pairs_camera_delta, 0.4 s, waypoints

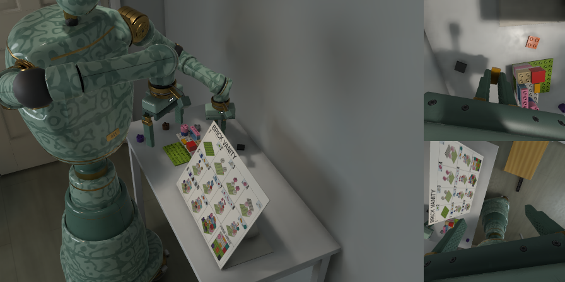R -123 -29 1276, -1 77 63, -56 52 -64, 110. L 30 -36 1889, -1 80 60, -99 5 -9, 15. Base. Camera 1302, 2 -77 -63

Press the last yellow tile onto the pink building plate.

R: position x=+0 y=+0 z=+0 | L: position x=-17 y=-15 z=-1 rotation rx=+0.1 ry=-3.1 rz=-2.7 grip=-15 | base forward=+0 left=+0 turn_left=+0.0
